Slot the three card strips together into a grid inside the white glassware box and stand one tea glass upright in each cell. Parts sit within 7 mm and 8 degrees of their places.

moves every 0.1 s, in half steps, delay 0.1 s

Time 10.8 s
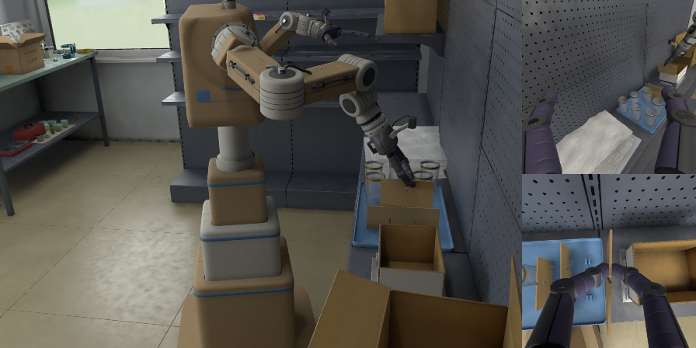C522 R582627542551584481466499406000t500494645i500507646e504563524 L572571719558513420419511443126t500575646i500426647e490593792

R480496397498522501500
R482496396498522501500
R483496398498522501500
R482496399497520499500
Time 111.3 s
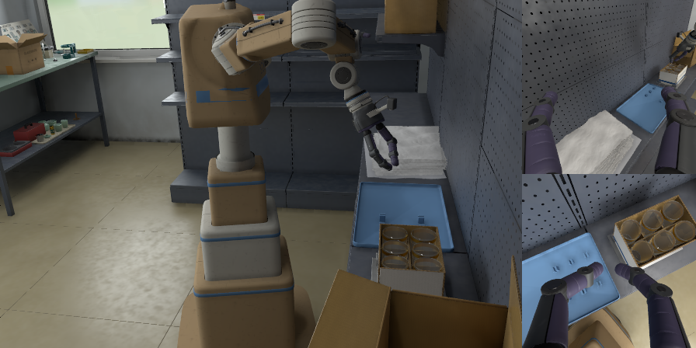C522 R572618555542584465436500423014t500485646i500515647e524533539 L572571719558513420419511442126t500575646i500426647e490593792

hold
hold
hold
hold
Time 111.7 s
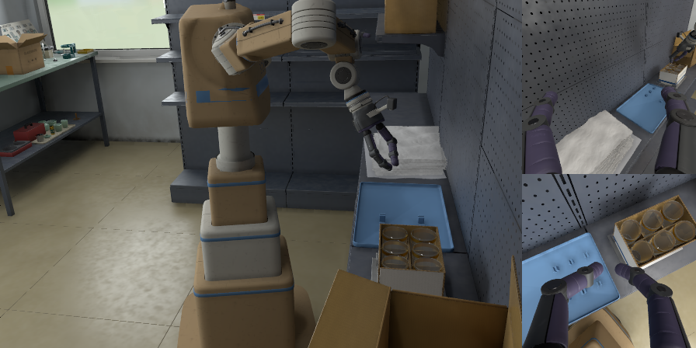C522 R572618555542584465436500423014t500485646i500515647e524533539 L572571719558513420419511442126t500575646i500426647e490593792

done
